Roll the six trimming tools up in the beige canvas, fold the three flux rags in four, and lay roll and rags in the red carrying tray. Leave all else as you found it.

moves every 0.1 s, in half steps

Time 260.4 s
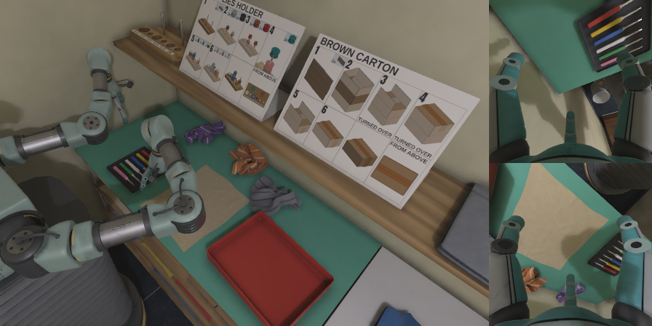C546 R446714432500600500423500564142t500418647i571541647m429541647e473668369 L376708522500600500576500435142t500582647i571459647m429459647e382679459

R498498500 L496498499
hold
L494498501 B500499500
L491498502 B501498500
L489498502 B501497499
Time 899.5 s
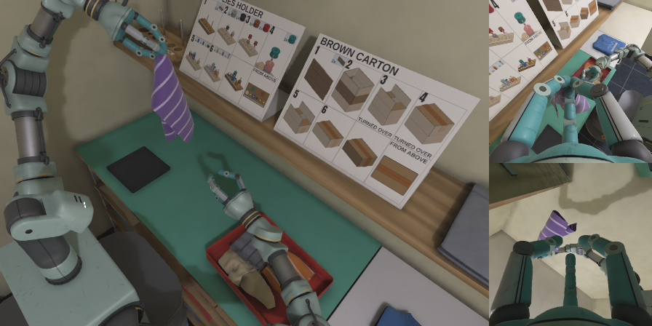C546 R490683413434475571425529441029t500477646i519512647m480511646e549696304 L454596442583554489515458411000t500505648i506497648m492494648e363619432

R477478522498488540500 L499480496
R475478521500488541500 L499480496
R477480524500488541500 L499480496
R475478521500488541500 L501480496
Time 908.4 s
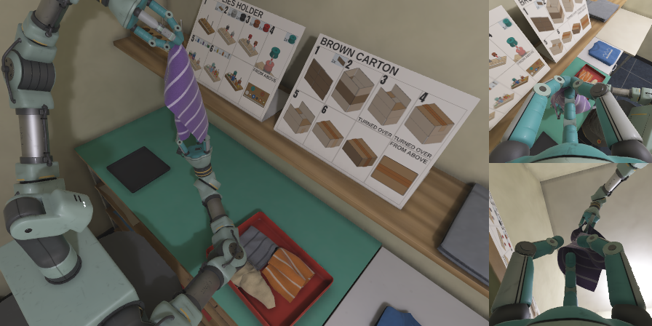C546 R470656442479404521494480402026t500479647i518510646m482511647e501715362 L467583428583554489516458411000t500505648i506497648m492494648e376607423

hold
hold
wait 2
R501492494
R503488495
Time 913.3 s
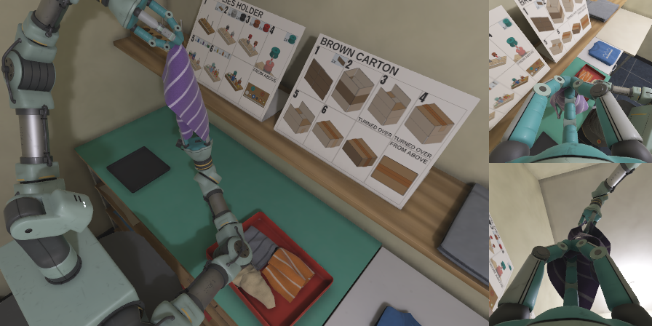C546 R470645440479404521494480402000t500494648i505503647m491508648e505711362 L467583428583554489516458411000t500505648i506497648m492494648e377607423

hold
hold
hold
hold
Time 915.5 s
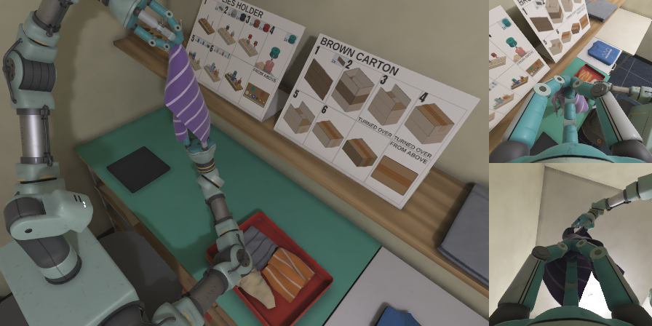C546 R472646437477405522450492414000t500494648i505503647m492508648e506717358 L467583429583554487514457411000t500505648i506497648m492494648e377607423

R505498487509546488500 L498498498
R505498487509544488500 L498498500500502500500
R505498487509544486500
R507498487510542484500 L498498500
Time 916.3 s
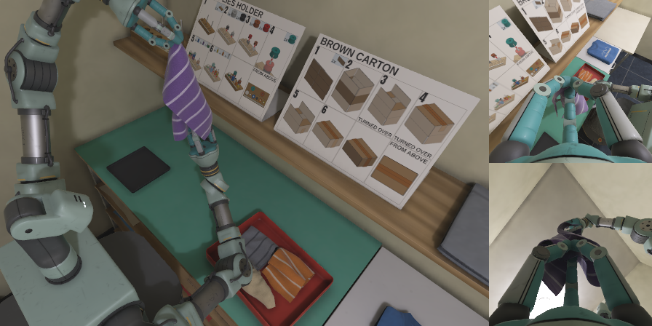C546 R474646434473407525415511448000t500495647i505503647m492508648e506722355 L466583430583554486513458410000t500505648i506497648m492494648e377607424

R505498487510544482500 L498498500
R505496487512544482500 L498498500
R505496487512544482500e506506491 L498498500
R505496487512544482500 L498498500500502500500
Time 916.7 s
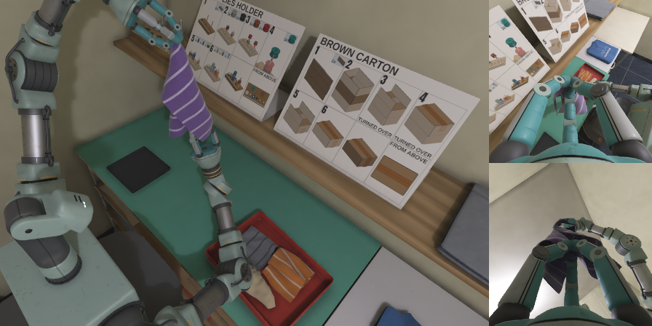C546 R474646433470408527407522472000t500495647i504503647m492508648e507724353 L466583430583554485512457410000t500505648i506497648m492494648e378607424

R503498486510542482500 L498498502
R503498486510542484500
R505498487510542484500 L498498502
R505498487510544482500 L498500502500502500500
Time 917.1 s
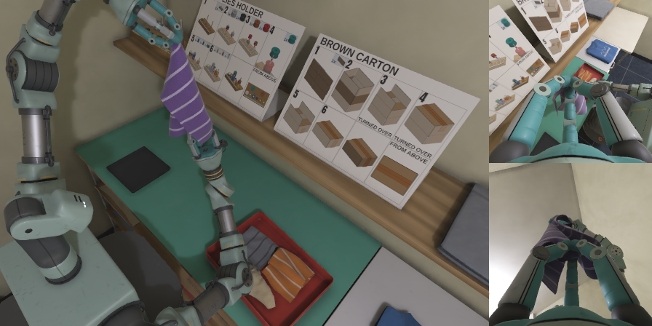C546 R475646432468410530405532496000t500495647i504503647m492509648e507727351 L466584431583554485511457410000t500505648i506497648m492494648e378608424

R507498485510544482500 L498500502
R505498485510542482500 L498500502
R508498483512542482500 L496500501500502500500
R506498483510542480500 L495502503
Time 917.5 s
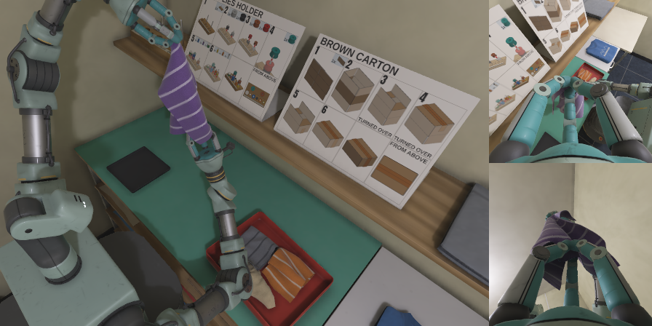C546 R476646430466412533411542521000t500495647i504503647m492509648e507729348 L465584432583554484511457410000t500505648i506497648m492494648e378608425

R508498483511540478500 L493502503502502500500
R508498481509540475500 L493504505502502500500
R512500480508540473500 L493506505
R512500480508540471500e536494473 L492508507500504500500
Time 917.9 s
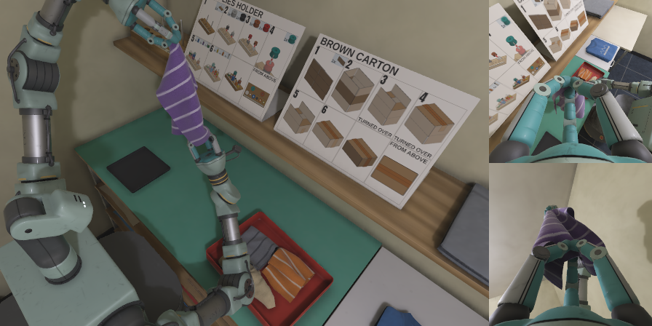C546 R477647428463415536425551542000t500495647i505503647m493509648e509731345 L464585433582554483510458410000t500505648i506497648m492494648e377609425

R512500480506538471500 L492508507
R512500480507536469500 L491510506
R512500480507534469500 L489510506500502498500
R512500480507532469500 L489510506500502498500
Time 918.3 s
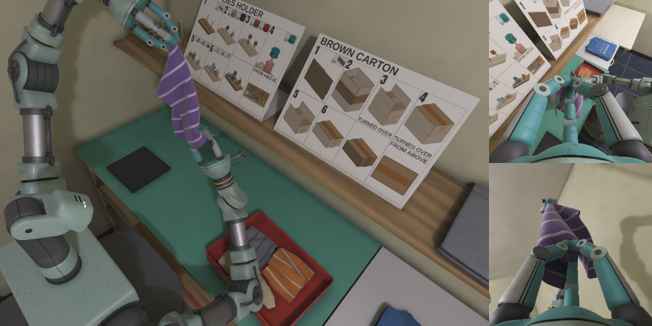C546 R479647425457420542445560558000t500495647i505503647m493509648e516729340 L463587435582554482508457410000t500505648i506497648m492494648e376610427

R507500485505524477500 L491506504
R504500491 L496504501500502500500
L498500498
hold
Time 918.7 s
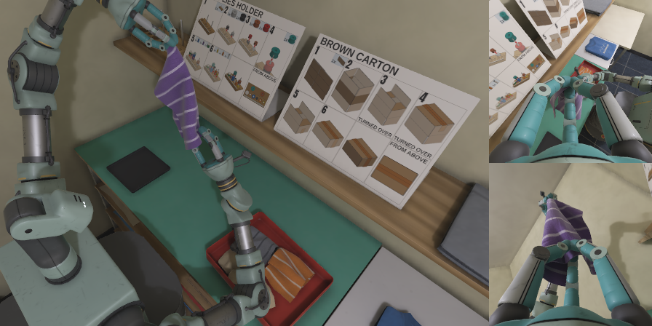C546 R480648424453424545458564564000t500495647i505503647m493509648e519728338 L462588436582554481507457410000t500505648i506497648m492494648e375612428

hold
hold
hold
R506498491502510490500 L496502499
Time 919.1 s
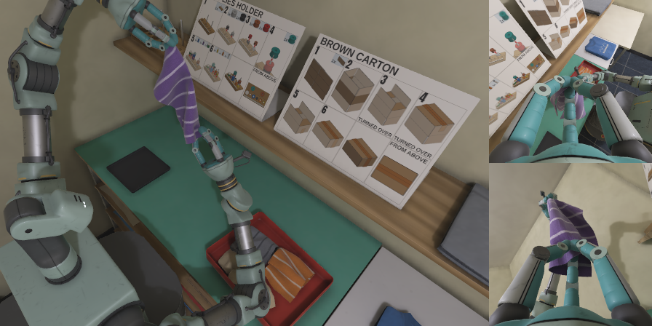C546 R480648424453424545458564564000t500495647i505503647m493509648e519728338 L462588436582554481507457410000t500505648i506497648m492494648e375612428

R511500486504520478500 L491510504500502500500
R514502482507528469500 L485518511
R514504481505530464500 L483524515500504498500
R516506481504530460500 L480530516
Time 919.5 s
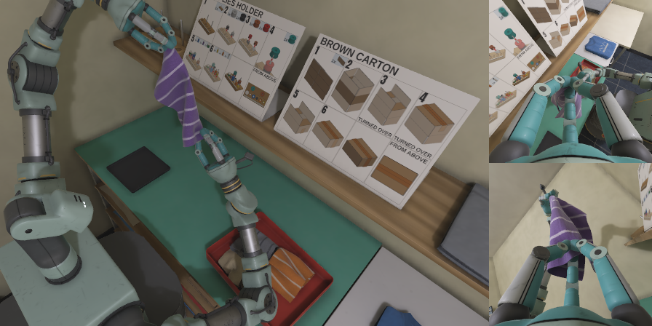C546 R481649422449430550476567570000t500495647i505503647m494509648e525725334 L460591438582554480506457410000t500505648i506497648m492494648e373614430

R517508479503528458500 L478536518500504498500
R516508481503526458500 L478540518
R516508481501524457500 L476544519500504498500
R513510484498522459500 L475546521
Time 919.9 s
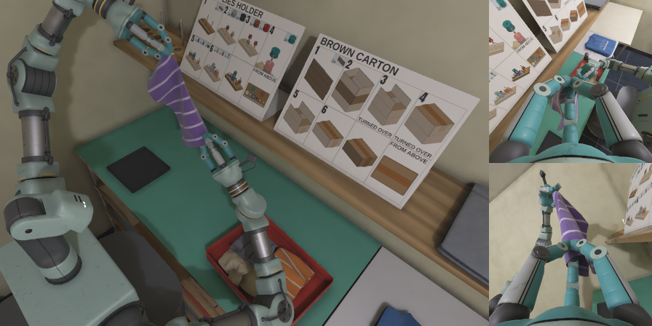C546 R484650420443440556500569573000t500495647i505503647m495509648e534718326 L457596441582553479504457410000t500505648i506497648m492494648e367620435

R511510486498518459500m532475469 L475548523
R508512489498516459500 L475552523500502498500
R508512491496512458500 L474558525500504498500
R508514493494512458500 L472564527
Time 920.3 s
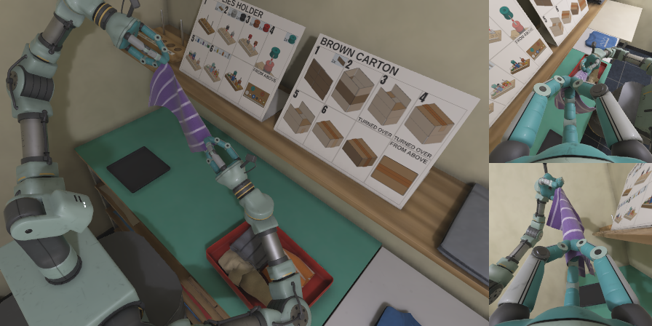C546 R485653419436457564526566570000t500495647i505502647m495509648e542707319 L453606446582552477502457410000t500505648i506497648m492494648e361627439

R509516494495510456500 L470572528500504500500e461554520
R509518496493510458500 L470576526498504500500e456556515
R509520496493508458500 L470582526498504500500
R509520498490508461500 L470582526500504498500
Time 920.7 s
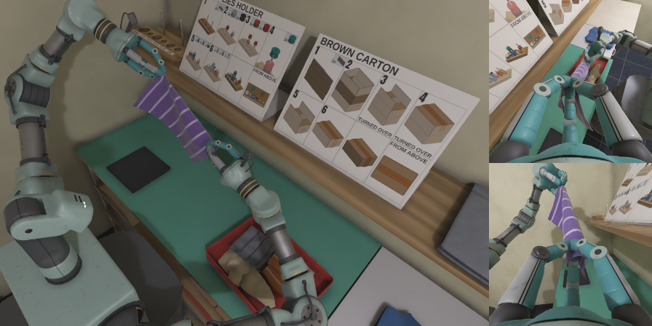C546 R486657419432475569545560566000t500495647i506502647m496509647e547693314 L448619451582551475500457410000t500505648i506497648m492494648e354636442

R508522500489506463500 L472584527500504498500
R508522502486506469500 L474582525
R504524501485504472500e506420489 L477582524e480538510
R502524500485502474500m530475470 L477580522500502500500e470552506
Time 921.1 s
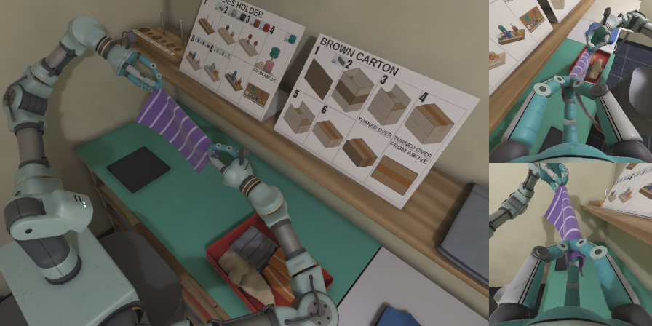C546 R487662420431493572558555560000t500495647i506502647m496509647e549680311 L444633456582550473497457410000t500505648i506497648m492494648e348646443

R502526502485502474500 L479580520e471552504
R499526506485502476500 L480580518e473552504
R498528508485502476500 L482582519e473548501
R494530509484500478500 L482582519500502500500e476544499
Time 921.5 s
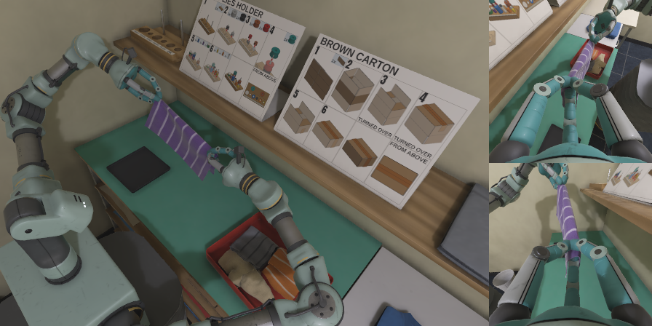C546 R487667421432508573565552555000t500495647i506502647m496509647e549668311 L441646460582550473497456410000t500505648i506497648m492494648e342655444

R494530509484500480500 L482582519e476542497
R494532509486500481500 L484582517
R496534509485500483500 L487582516
R496538509487500485500 L488582516500502500500
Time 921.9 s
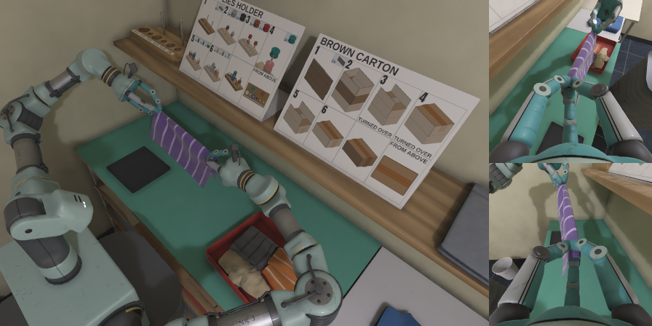C546 R486673423433522571571549551000t500495647i506502647m497510647e547661314 L438660463582550472496456410000t500505648i506497648m492494648e338662443

R496540509487500485500 L489582514
R496546509488500487500 L491584514
R496546509490500488500 L491584514
R498552510490502490500 L493584515
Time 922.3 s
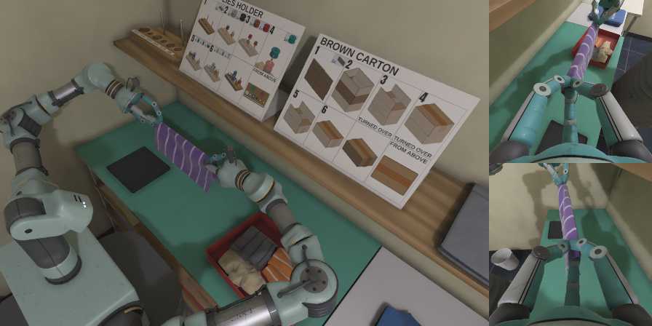C546 R485681425435531569574547548000t500495647i506502647m497510647e546658317 L437675466582550471495456410000t500505648i506497648m492494648e335667442

R500554510490502490500 L493584513500502500500
R500556512491500492500 L495584513
R500558512491500492500 L497582514
R498552510 L498570512
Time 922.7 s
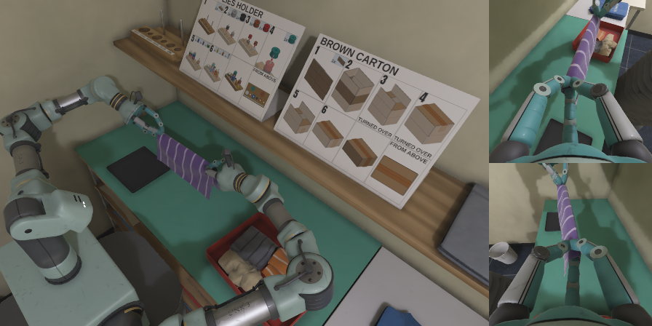C546 R485690428437538568576546545000t500495647i506502647m497509647e544658321 L436689469582550470494456410000t500505648i506497648m492494648e334671442

R499542506495500495500 L498554508
R500524502 L499532504
hold
hold
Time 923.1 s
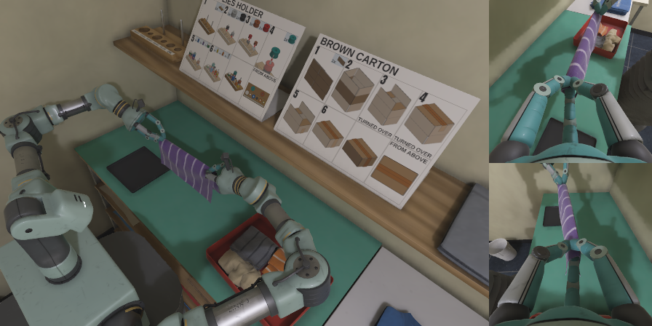C546 R485696429438541567577545544000t500495647i506502647m497509647e544660323 L436696470582550470494456410000t500505648i506497648m492494648e334673442

hold
R501498496
hold
hold
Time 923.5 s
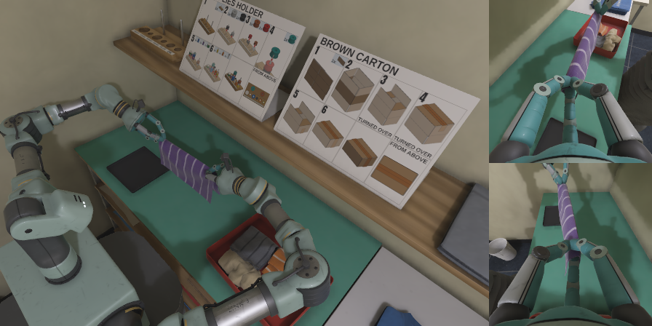C546 R485696429438541567577545544000t500495647i506502647m497509647e544660323 L436696470582550470494456410000t500505648i506497648m492494648e334673442

hold
hold
R502506500 L502504502
R505516505 L505516507
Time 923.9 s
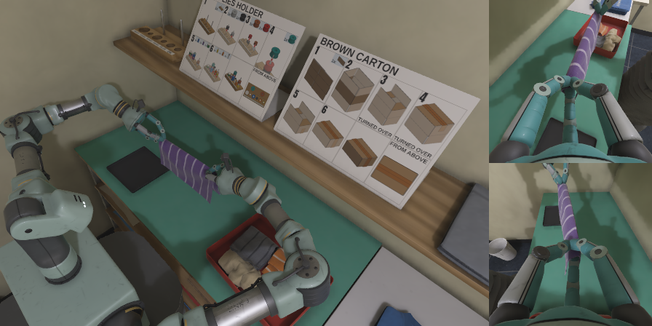C546 R485697429438541567577545544000t500495647i506502647m497509647e544660323 L436696470582550470494456410000t500505648i506497648m492494648e334673442

R509530514 L507530514e522494513
R514540519 L510542519
R516548522 L514548521
R516552520 L514552523
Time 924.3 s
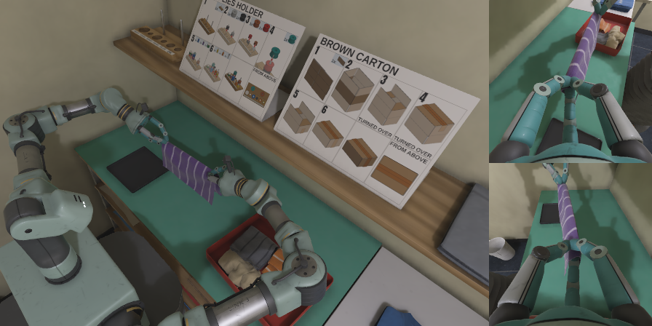C546 R487703432438541567577545544000t500495647i506502647m497509647e544666326 L438703474582550470494456410000t500505648i506497648m492494648e337672444

R514554519 L514554521
R515554517 L512554519
R517556518 L513556517
R517556516 L515556517
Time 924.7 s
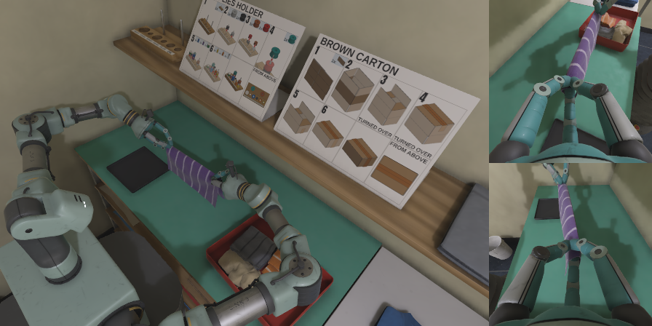C546 R489712436438541566577545544000t500495647i506502647m497509647e543675329 L440712477582550470494456410000t500505648i506497648m492494648e341674446

R517558516e490550516 L515556517
R514558513e488550518 L513558515502500500500
R511558508e488544516 L509556508
R504554499500500498500e492542509 L502554500504502501500
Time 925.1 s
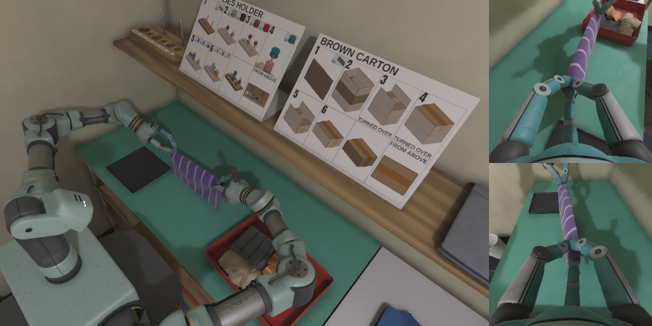C546 R492722439438541566577545545000t500495647i506502647m497509647e542682331 L443722480581550470494456410000t500505648i506497648m492494648e346676449

R493550486502498492500e497526504 L491550486508502502500
R481546472503494486500e500516498 L479546473512504502500e487516495
R473542464504490480500 L472542466516506503500
R471538461504488478500 L469538461518508504500
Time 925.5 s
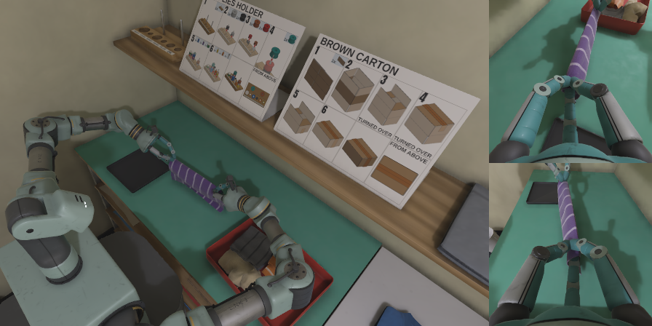C546 R490730436438544565578540547000t500495647i506502647m498509647e542686331 L440730478580552471492461408000t500505648i506497648m492494648e344679448

R470540459505488477500 L468538459520508504500
R469536461505486475500 L468538459520508504500
R468534459506486473500 L468534459522510504500
R466534458506484473500 L468532457523510505500
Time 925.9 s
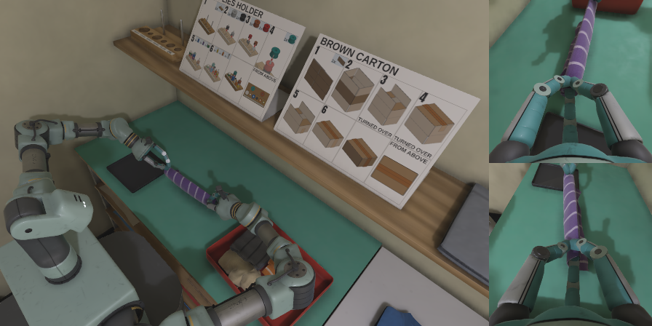C546 R485737430440550562579528554000t500495647i506502647m498509647e542683331 L435737471578557473488471405000t500505648i506498648m492494648e338680444

R466532458506484471500 L466532456525510505500
R464532458506484471500 L466530456525510505500
R464528458507482467500 L467530454527512506500m536522468
R462528455507482467500 L467526454527512506500
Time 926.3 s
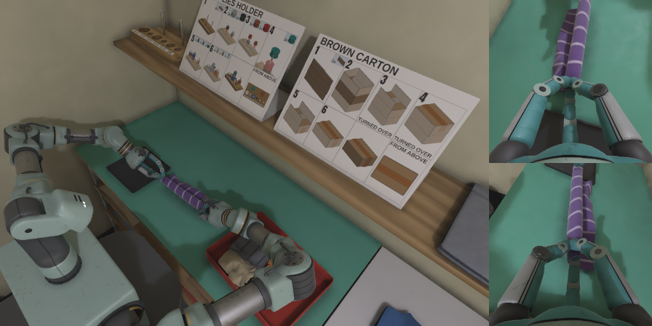C546 R480743425443557559578515561000t500495647i506501647m498510647e541675334 L431743466575562477484482403000t500504647i506496648m492495649e332680440

R463526453507480465500 L467526454529512506500
R461526453505482466500 L465526454527512506500m536522467
R463524453505482464500 L465524452527512506500
R463522453507482465500e411402575 L465522452528512504500
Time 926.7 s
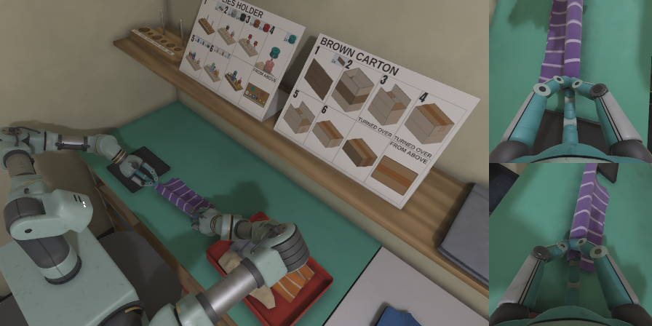C546 R473748418449565556572498569000t500495647i506501647m499510646e532659344 L425748459572567482478497403000t500503647i506496648m492494649e325680436

R463520453507480465500e410422569 L463520451530512504500
R465518454507482467500e425450554 L465518452529512506500
R469516461506484471500e447472538 L470514457523512505500
R478512467505488477500e464486525 L479510465518508504500
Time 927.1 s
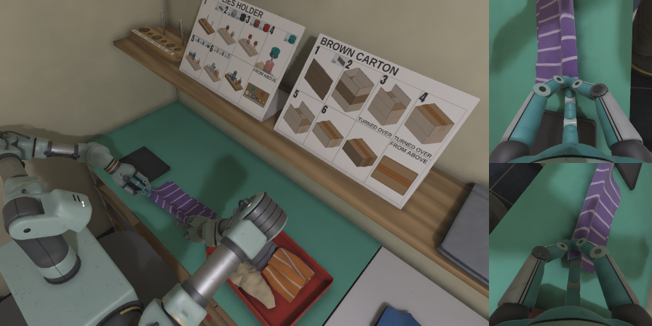C546 R467752410457573553562480576000t500495647i506501647m500510646e519649353 L418752451568572489470514406000t500503647i506496648m492495649e319680430

R486508479501492484500e481494514 L486504479512506502500
Re490500508
Rm526475472
hold
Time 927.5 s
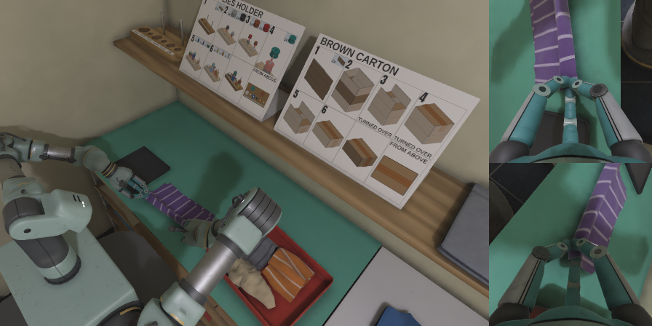C546 R465753408460575552557476578000t500495647i506501647m500510646e517648355 L417753448568573491468518407000t500503647i506496648m492495649e318680429

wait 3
R501496496
hold
Rt500526482i470485473m526480475 Lt500476483i469518472m533519471
Rt500514490i482492486m514487487 Lt500488491i482511485m520512484
Rt500499498i498501497m499496498 Lt500503498i498502496m504502495
Rt500494500i503504500m490495501 Lt500508500i504498499m497499498
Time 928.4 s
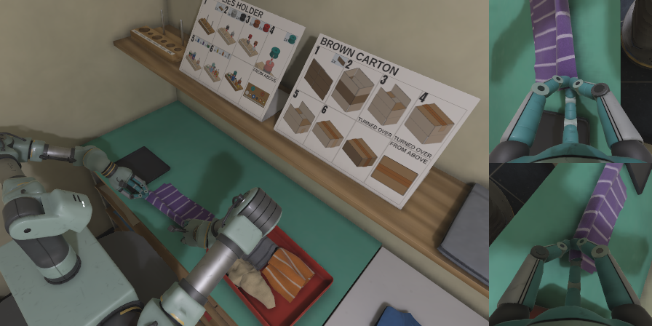C546 R465753408460575552557476578001t500493647i507501646m499512646e517648355 L416753448568573491468518407000t500505646i507496647m491496648e318680429

Rt500494500i503505500m489494501 Lt500508501m498498498
Rt500497500i503506500m490492500 Lt500507501i503498500
Ri502504500m494495500 Lt500503500i501499500
Ri501501501 Lt500499500
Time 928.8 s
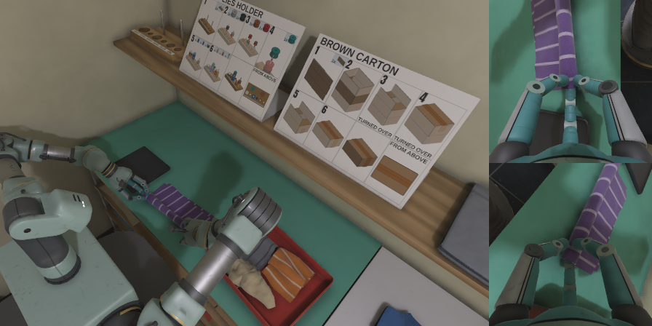C546 R465753408460576552557476578009t500488647i511507646m487504647e517648355 L416753448567573491468518407009t500513647i511494647m490494646e318680429

R499498496t500498500i502501501m498501500 Lt500501500i502498500m498499500
Rm501503500 L499496496
Rt500498500i501500500m501504500
hold
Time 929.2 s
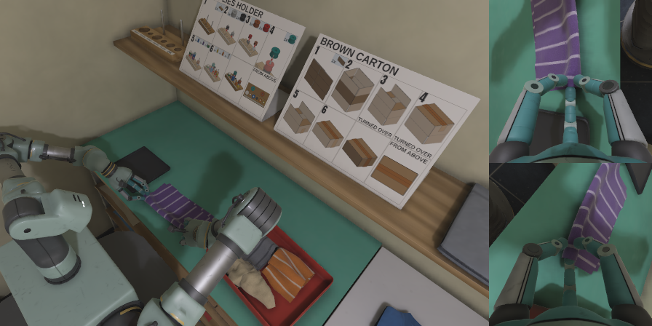C546 R465753408460575552557476578012t500486647i512507647m487506647e517648355 L416753448567573491468518407012t500514647i512493647m488493646e318680429

Rt500497500i502501500m499502500 Lt500503500i502499500m497499500
R499498496 L499498496i502499500
Lt500502500
Rm499501500
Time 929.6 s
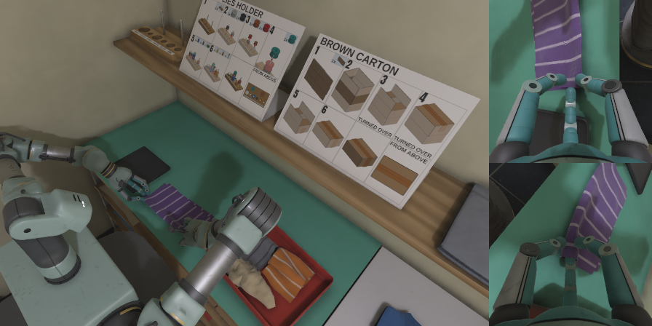C546 R465753407460575552557476578016t500483647i514508647m486508647e517648355 L416753448567573491468518407017t500517647i514492647m486492646e317680428

Rt500497500i503502500m497502500 Lt500502500i503498500m498498500
R499496496 L499496496
R502496492t500497500i503502500m497502500 L495496497t500503500i503498500m497498500
R507494487 L490494500i502499500
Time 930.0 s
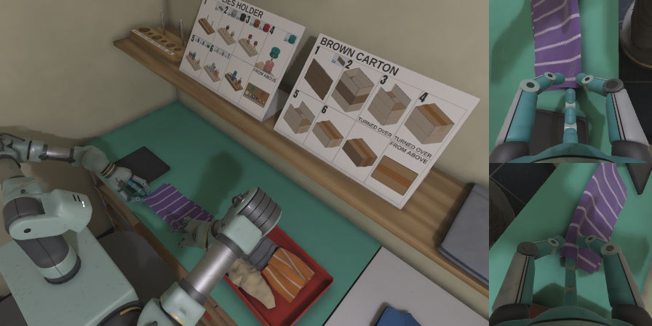C546 R465753407460576552557476578023t500480647i517510647m483510647e517648355 L416753448567573491468518407022t500519647i517490647m484490646e317680428

R515490479t500499500 L480492506t500502500
R525486470t500499500e533496468 L473488511
R529480469 L471484512
R527476471 L475478511
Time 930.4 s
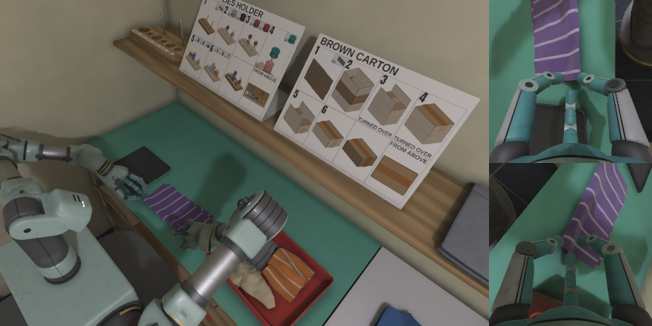C546 R468752403460576552557476578025t500479647i517510647m482510647e521647351 L412752450568573491468518407025t500521647i518490647m482490646e315680426

R523472478t500499500i501500500m499500500 L482474508i501500500m499500500e491504486
R520466484 L486468507e490506488
R517460489 L491464506
R516454491 L493456505
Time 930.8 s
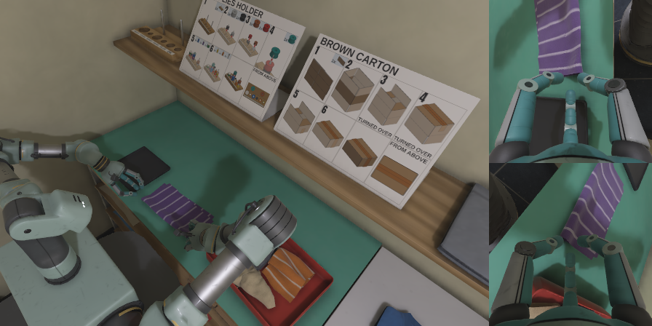C546 R471748401460575552557476578026t500478647i518510647m482510647e524643346 L410749451567573491468518407026t500521647i518490647m481490646e313680423

R513454495m499501500 L495454503t500501500i501499500m500499500
R511458496 L496458501
R506468499 L498470500
L498482498
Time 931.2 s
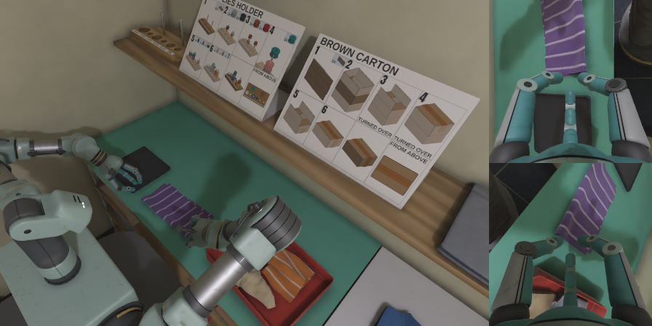C546 R474740400460576552557476578027t500478647i518510647m481511647e524637341 L409742452567573491468518407028t500522647i519489647m481489646e311680421

hold
hold
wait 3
L502496498
hold
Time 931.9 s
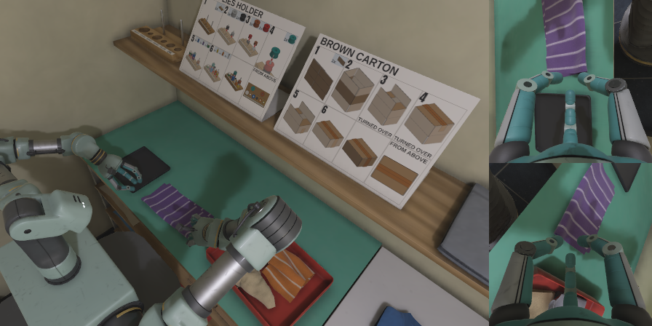C546 R474739401460576552557476578027t500478647i518510647m481511647e524637341 L409741452567573491468518407028t500522647i519489647m481489646e311680421

hold
hold
hold
R503494496499506504500 L502494498500498502500
R509490498496512509500 L504492499498498502500
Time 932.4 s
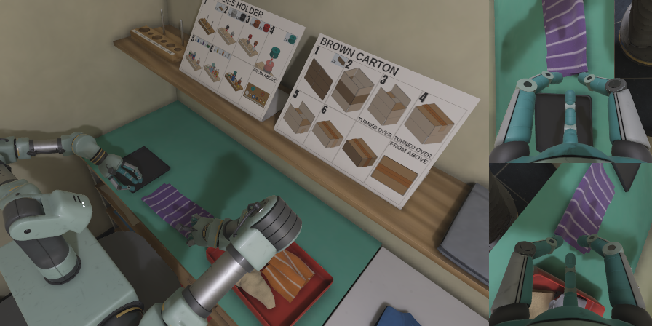C546 R474739401460575552558476578027t500478647i518510647m481511647e524637341 L409741452567573491468518407028t500522647i519489647m481489646e311680421

R515484497490522516500 L509490498497496505500
R519480498485528521500 L511488498494494507500
R523476497483534525500 L515488497494492507500
R523476497483536525500 L515486495494490507500
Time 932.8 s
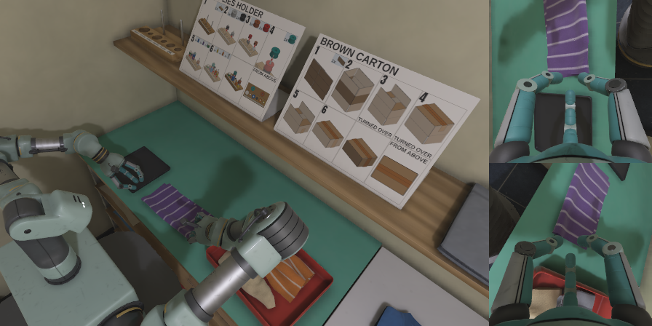C546 R476737401460575553570488570027t500478647i518510647m481511647e528637336 L410739453565575491470515406028t500522647i519489647m481489646e313680423

R523476497484536525500 L516488493494490507500
R523478497484536527500t500499500i501501500 L516488493494490509500
R523478499484536527500 L518488493492488509500
R523478499482536527500 L520490492492488509500
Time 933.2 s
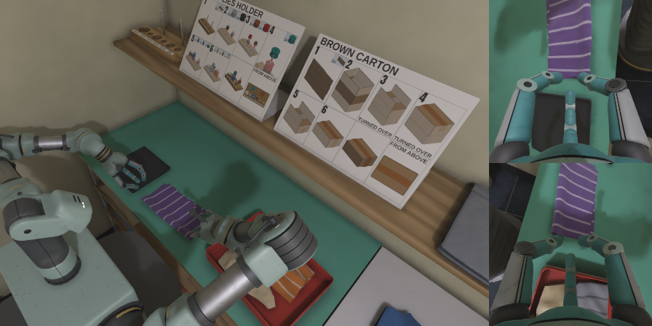C546 R480733401460574554584505555028t500478647i519511647m481511647e531637331 L413738452562578492475510404028t500522647i519489647m481489646e314679425

R523478499482536527500 L520490492492486509500
R523478499482536527500 L520490492494486507500
R523480497484536527500 L520490490494486507500
R523480497484536527500 L523490488494486507500
